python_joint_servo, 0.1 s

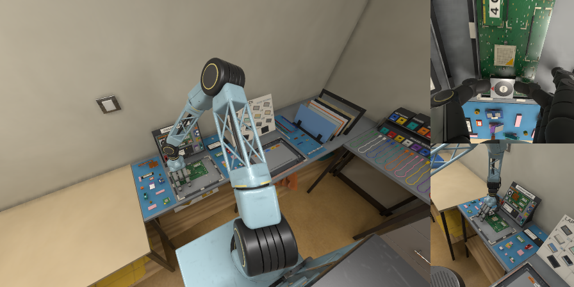R joints 15 55 33 112 -57 31 -124, 649 119 25, 0 1 -100, -100 -5 0, 43, tips 0 -34 158, 30 106 170, 0 32 161, -30 109 169. Torso joints 563. Base. Camera 12 168 935, 62 -30 -72, -44 -90 0
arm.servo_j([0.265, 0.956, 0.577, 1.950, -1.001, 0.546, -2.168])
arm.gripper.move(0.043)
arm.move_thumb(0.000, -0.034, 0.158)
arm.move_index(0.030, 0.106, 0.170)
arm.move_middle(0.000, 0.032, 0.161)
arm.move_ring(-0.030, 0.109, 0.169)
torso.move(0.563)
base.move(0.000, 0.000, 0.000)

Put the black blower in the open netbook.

arm.servo_j([0.261, 0.962, 0.571, 1.948, -1.005, 0.540, -2.164])
arm.gripper.move(0.028)
arm.move_thumb(0.000, -0.030, 0.157)
arm.move_index(0.030, 0.105, 0.171)
arm.move_middle(0.000, 0.027, 0.158)
arm.move_ring(-0.030, 0.113, 0.167)
